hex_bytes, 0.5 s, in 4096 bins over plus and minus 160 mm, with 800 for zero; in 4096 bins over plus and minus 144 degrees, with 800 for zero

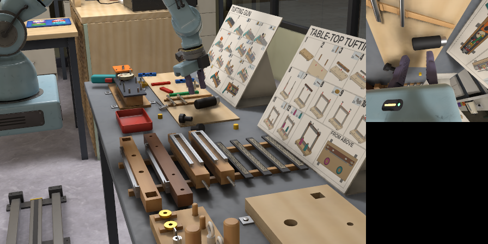R 40 392 1443, 19 98 1, 71 -14 69, 38. Base. Camera 1218, -1 33 94, 100 4 0

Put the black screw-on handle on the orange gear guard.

87D7C17D67F28305BE7A5800800800
